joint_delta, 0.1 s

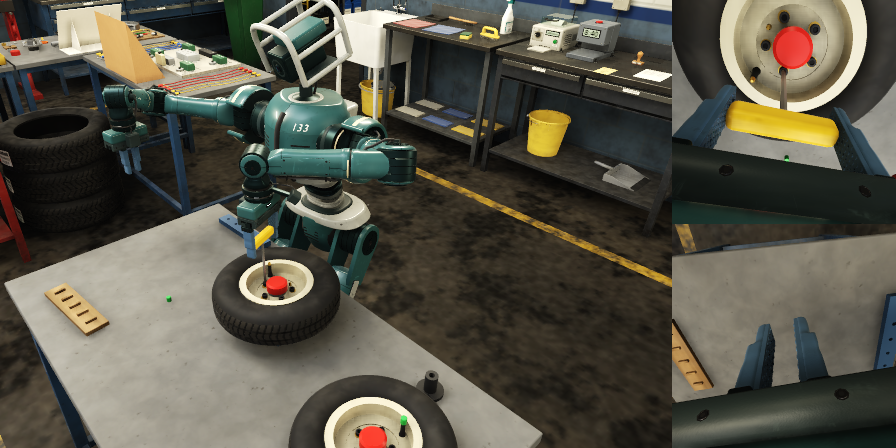R joints 93 64 -70 106 -82 111 135, 419 -322 243, 0 1 -100, -100 3 0, 20. L joints 119 49 -107 107 -71 90 -22, 432 216 222, 0 1 -100, 97 22 0, 84. Torso joints 409. Base. Camera 1142 1002 922, -66 -53 -53, -63 78 1

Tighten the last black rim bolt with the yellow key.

L471504536501481519216491 B500500500
